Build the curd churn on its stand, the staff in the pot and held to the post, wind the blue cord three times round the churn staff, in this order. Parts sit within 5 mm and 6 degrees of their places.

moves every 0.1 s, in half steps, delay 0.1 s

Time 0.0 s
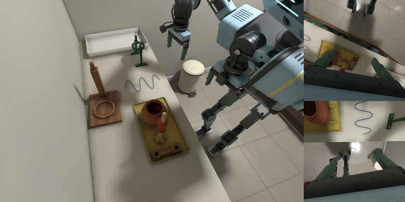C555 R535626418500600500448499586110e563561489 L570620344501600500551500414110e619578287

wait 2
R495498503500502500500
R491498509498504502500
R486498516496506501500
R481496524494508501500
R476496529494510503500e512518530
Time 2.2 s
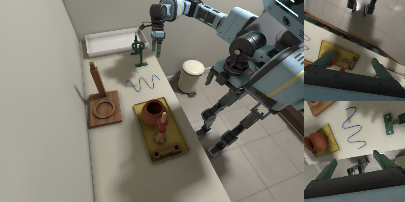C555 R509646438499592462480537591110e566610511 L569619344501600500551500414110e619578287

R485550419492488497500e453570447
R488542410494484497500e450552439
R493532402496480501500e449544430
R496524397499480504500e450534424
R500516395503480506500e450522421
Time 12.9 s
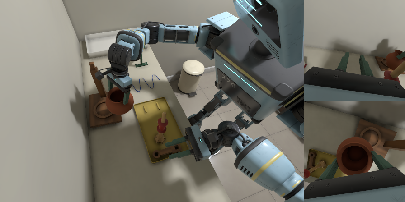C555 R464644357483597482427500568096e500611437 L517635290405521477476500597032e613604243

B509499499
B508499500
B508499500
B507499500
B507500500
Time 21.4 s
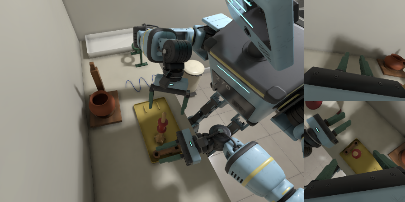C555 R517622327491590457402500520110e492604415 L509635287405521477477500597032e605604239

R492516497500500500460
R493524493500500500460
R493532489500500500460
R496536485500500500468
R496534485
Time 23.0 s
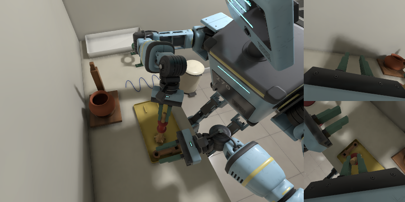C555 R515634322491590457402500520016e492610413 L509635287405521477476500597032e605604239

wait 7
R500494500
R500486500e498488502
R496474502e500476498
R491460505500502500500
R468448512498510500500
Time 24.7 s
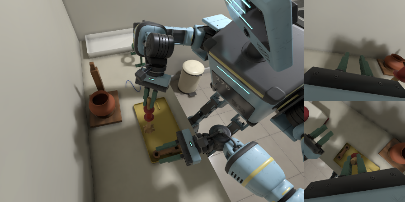C555 R498618330484590459407501538015e492602421 L509635287405521477477500597032e605604239

R406444545500530500500
R406442547500532502500e507464523
R410444547500532502500
R408442547498532502500
R407450549500534500500
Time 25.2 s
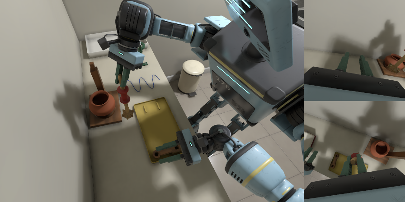C555 R472602343473590465422501563015e493594428 L509635287405521477476500597032e605604239

R403454551500538500500
R403466553502540500500
R402482557502544502500
R411500554502544502500e504484497
R430516542502540500500
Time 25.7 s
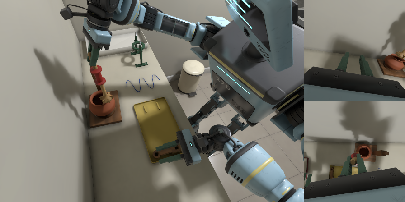C555 R446592357463590477449501586015e495587427 L509635287405521477476500597032e605604239

R454520527502528500500
R481512510
hold
hold
hold
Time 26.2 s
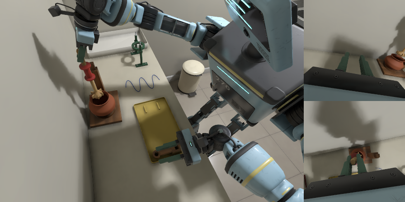C555 R436595364459590486467500595015e495586426 L509635287405521477477500597032e605604239

R500500498500502500500
hold
R500500500500500500500
hold
R502502500
R502506500
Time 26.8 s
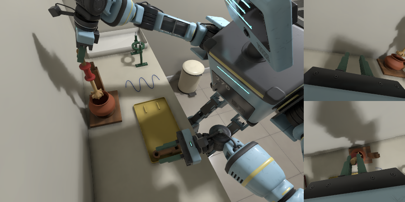C555 R436595364459590486468500595015e495586426 L509635287405521477476500597032e605604239

R504514500
R506524501
R506538501500498500500
R504552500
R502564500
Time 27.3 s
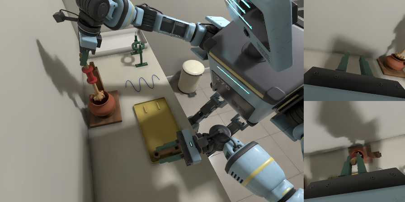C555 R437600364459590486468500595015e494590429 L509635287405521477477500597032e605604239

R502570500
R502570500e497532524
R502566502
R502554500
R500544500
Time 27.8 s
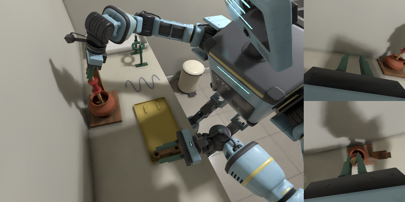C555 R437618364459590485467500595015e493600435 L509635287405521477477500597032e605604239

R500532500
R502524500
R502516500
R500510500
hold
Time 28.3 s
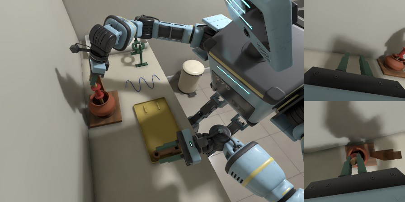C555 R437627364459590485467500595015e492604436 L509635287405521477476500597032e605604239

hold
R500504500500500500529
hold
hold
hold
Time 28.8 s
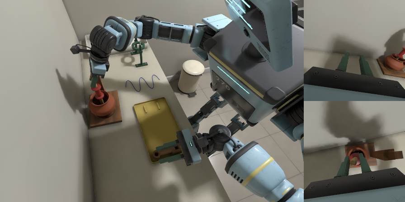C555 R437628364459590486467500595036e492605437 L509635287405521477476500597032e605604239

hold
hold
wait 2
R502490502500500500509 L505500495502514496500
R508478503 L509496489505528495500
R524468501500500498500 L519484478497532496500
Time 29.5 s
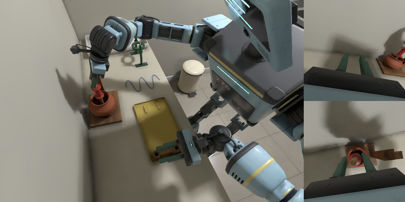C555 R437627364459590485467500595045e493604437 L509635287404522481480500598032e608604238

R543468497500500496500 L516478470488530497500
R565490492501502492500 L470486462490518501500
R585518484501502488500e500502502 L417502458498504504500
R592544471502502484500e499510496 L392512461504500502500
R598556460504502482500e496518481 L397512465508500503500
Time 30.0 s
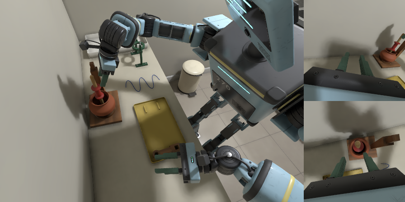C555 R452623362463592486468501595053e493603438 L504632278403522499500504600032e618602235

R597560449504500484500e494522463 L436508478
R594556441502500486500 L473502489504500502500
R590558438502500484500 L492500497
R588562436504500484500
R586560436504500486500
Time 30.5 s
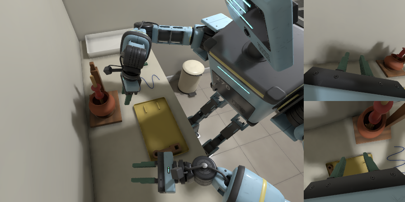C555 R477639349476597489469503595053e492609428 L489634273402521500500500600032e608604238

R586556436503500488500e504522436
R586556436503498488500
R588556438503498490500
R588554440503500490500
R590554440503500488500
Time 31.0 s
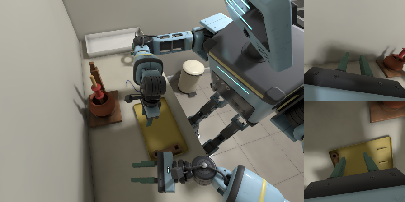C555 R500655331487599493469503595053e493616410 L488634273402521500500500600032e608604238

R594554443505498489500
R595552447505498491500e531526429
R597550449505498493500
R592546455505498493500
R573538467503498492500
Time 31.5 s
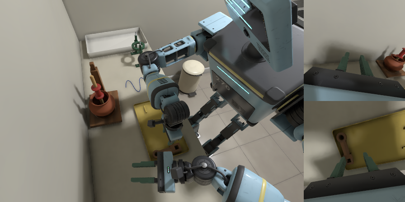C555 R525669316496600498469501595053e501625389 L488634273402521500500500600032e608604238

R549524480
R523510491500500498500
R506502497 L500500500
hold
hold
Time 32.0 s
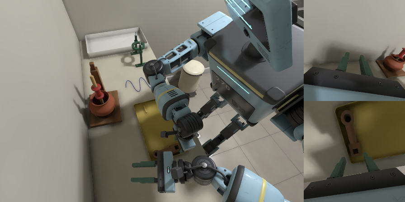C555 R537675311500600499468500595053e507629381 L488634273402521500500500600032e608604238

hold
R496504502
R494512503
R493522505
R494530503
R496534502
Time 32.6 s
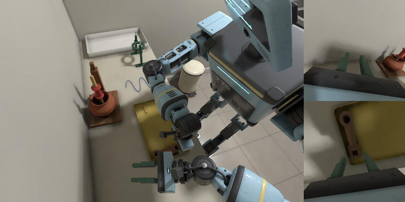C555 R535677311500600499468501595053e506630383 L488634273402521500500500600032e608604238

R500534500
R502534500
R500532500
R500524500
R500516502e500500500
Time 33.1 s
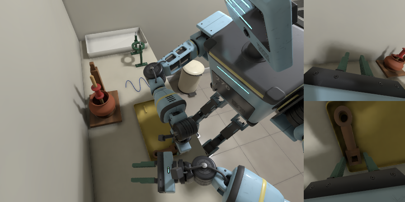C555 R535686311500600499468501595053e507635384 L488634273402521500500500600032e608604238

R500516502
hold
hold
hold
R500510502504500500460
R500506502506500501460
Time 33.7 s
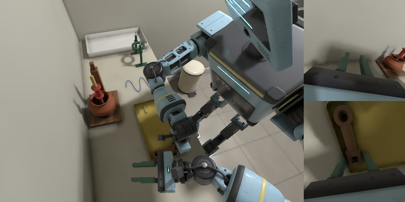C555 R535687311500600498468502595053e507634384 L489634273402521500500500600032e608604238

R500502504506500501460
R499500506504500500490
R499498506502500500490
R500498504502500500490
R500496500
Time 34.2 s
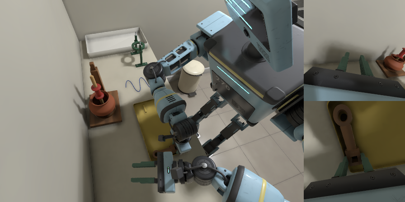C555 R535686312500600499468501595037e507634384 L488634273402521500500500600032e608604238

R500492500
R496480502500498500500
R487466506500494500500
R465454520500482502500
R444452533500470502500
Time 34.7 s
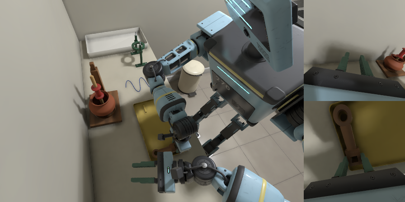C555 R534682312500600500466500594037e506632384 L488634273402520500500500600032e608604238

R424456547500458502500
R412460560498450504500
R409464567498448504500e462466584
R409468571500448502500e467464589
R411468572502450502500
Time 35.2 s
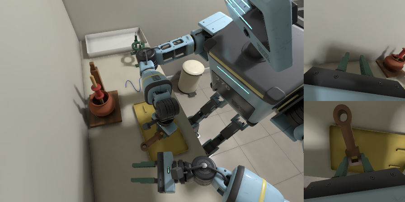C555 R514671326497600498432500574037e496624402 L488634273402521500500500600032e608605238

R412468574500450502500
R416466576500452500500
R416462576502454500500
R418456577502458500500
R422452575500462500500
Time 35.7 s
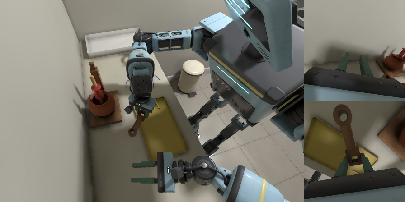C555 R491661346498600497407499536037e492617424 L488634273402521500500500600032e608604238

R425446571500464500500e503468559
R427442572502466500500e504466549
R429436570502470500500e505468541
R431434566502472498500e505470529
R432428564502474498500e507464525
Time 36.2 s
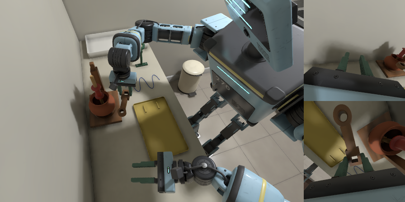C555 R471646366499600498400499504037e493609439 L488634273402521500500500600032e608605238

R434424564502478500500e508450521
R434420560502480500500e507442511
R436420559502480498500e508438501 Le498500500
R439416555502482498500e511432491
R445420552502486500500e510434483
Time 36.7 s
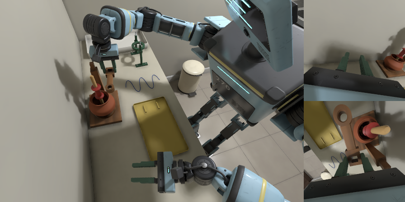C555 R453625384502600499401502483037e495596443 L488634273402520500500500600032e608604238

R457434539502490500500e512446481
R473458525502494500500
R487480510
R496494503
hold
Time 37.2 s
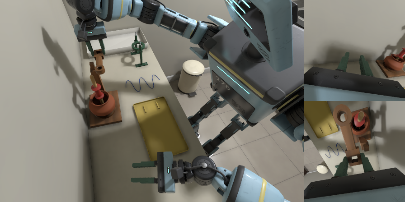C555 R443611393503600501403503475037e497584439 L488634273402521500500500600032e608604238

hold
hold
R494502497
R488502497498498500500
R479504493
R471506490500498502500
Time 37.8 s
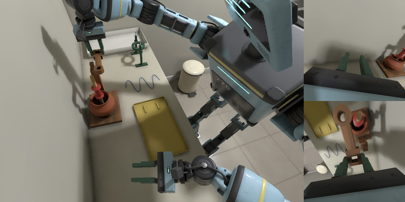C555 R442611392503600500403503475037e496584437 L488634273402521500500500600032e608604238

R465508488
R463508487502498504500
R471506490
R483504494500498502500
hold
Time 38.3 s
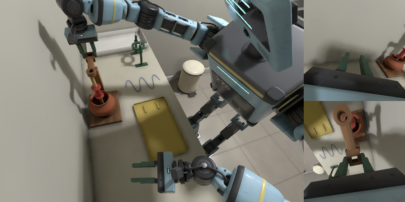C555 R433613389501600500404501473037e495584426 L488634273402521500500500600032e608604238

R498500500
hold
hold
hold
R500502500
R500506500
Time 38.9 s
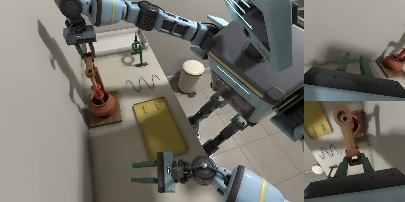C555 R432613389501600500404501472037e495584424 L488634273402521500500500600032e608604238

R500512500
R500516500498500500500
R500518500
R500518500
R500518502500502500500
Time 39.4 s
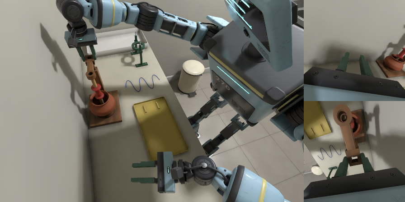C555 R432617389501600499404501472037e495586427 L488634273402521500500500600032e608604238

R500518502
R500520500500502500500
R500520500500502500500
R500524500
R500526500500502500500
